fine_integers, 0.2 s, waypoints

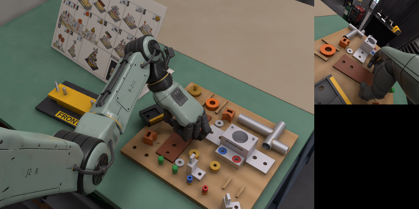R 637 -105 37, 0 0 -100, -28 -96 0, 33, tips 20 20 136, 21 92 137, 8 53 89, -14 49 79. Base. Camera 15 -265 819, 64 25 -73, 36 -93 -1
63662,-10523,3672,31060,-4508,-43,3335,2038,1997,13567,2077,9216,13728,780,5268,8921,-1374,4867,7934,0,0,0

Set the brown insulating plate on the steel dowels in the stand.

63920,-10639,3072,31063,-4506,-28,2320,2033,2502,13614,2067,8710,13624,781,5235,8723,-1373,4867,7790,0,0,6
